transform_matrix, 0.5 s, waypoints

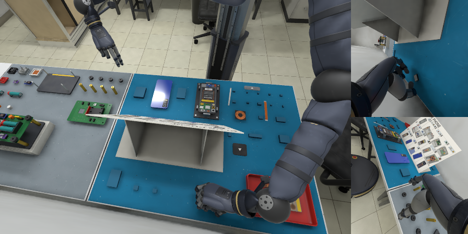R 353 -332 113, 0 1 -100, 29 96 1, 94, tips 15 -8 124, 24 101 126, 6 102 125, -10 40 66, -21 39 60. L 578 361 22, 52 -1 -86, 1 100 0, 14, tips 17 -26 107, 17 -68 107, 6 -44 74, -10 -40 66, -22 -39 60. Base. Camera 633 324 649, -34 -36 -87, -65 76 -5
right matrix: -0.956 0.295 0.000 0.353 0.295 0.956 0.007 -0.332 0.002 0.007 -1.000 0.113; gripper: 0.094; thumb: 0.015 -0.008 0.124; index: 0.024 0.101 0.126; middle: 0.006 0.102 0.125; ring: -0.010 0.040 0.066; little: -0.021 0.039 0.060
left matrix: -0.856 0.012 0.516 0.578 0.009 1.000 -0.008 0.361 -0.516 -0.002 -0.856 0.022; gripper: 0.014; thumb: 0.017 -0.026 0.107; index: 0.017 -0.068 0.107; middle: 0.006 -0.044 0.074; ring: -0.010 -0.040 0.066; little: -0.022 -0.039 0.060
base: 0.000 0.000 0.000

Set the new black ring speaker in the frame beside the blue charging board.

right matrix: -0.956 0.295 0.001 0.353 0.295 0.956 0.007 -0.331 0.001 0.007 -1.000 0.113; gripper: 0.095; thumb: 0.015 -0.009 0.124; ring: -0.010 0.041 0.066
left matrix: -0.856 0.012 0.516 0.582 0.009 1.000 -0.008 0.363 -0.516 -0.002 -0.857 0.001; thumb: 0.017 -0.027 0.107; index: 0.017 -0.067 0.107; little: -0.021 -0.039 0.059
